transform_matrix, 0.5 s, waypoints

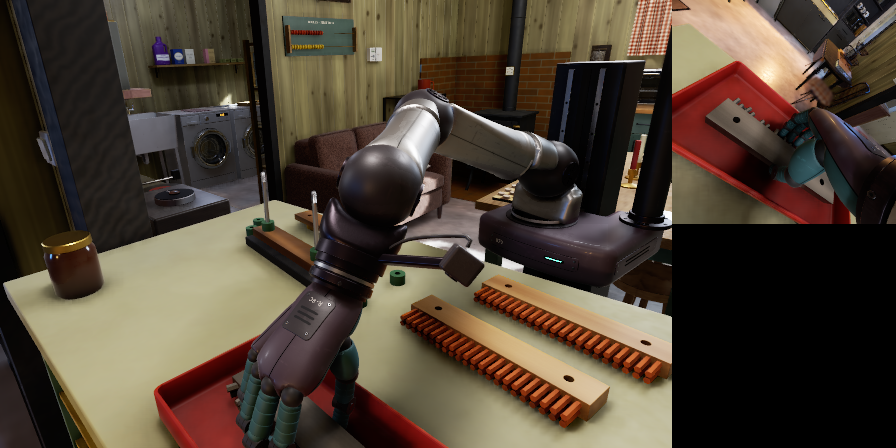R 772 197 979, 0 0 -100, 98 18 0, 47, tips 15 16 124, 21 78 125, 4 77 125, -13 76 122, -28 82 109. Base. Camera 916 449 1294, -54 -77 -35, -81 59 -4
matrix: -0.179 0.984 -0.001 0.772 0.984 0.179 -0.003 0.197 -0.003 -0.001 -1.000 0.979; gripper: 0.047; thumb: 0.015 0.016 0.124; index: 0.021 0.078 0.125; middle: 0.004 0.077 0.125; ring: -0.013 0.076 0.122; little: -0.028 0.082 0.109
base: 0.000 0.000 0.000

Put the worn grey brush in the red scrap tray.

matrix: -0.179 0.984 -0.001 0.772 0.984 0.179 -0.003 0.195 -0.003 -0.001 -1.000 0.979; gripper: 0.032; thumb: 0.015 0.030 0.122; index: 0.020 0.070 0.124; middle: 0.005 0.073 0.124; ring: -0.012 0.072 0.121
base: 0.001 0.000 0.000
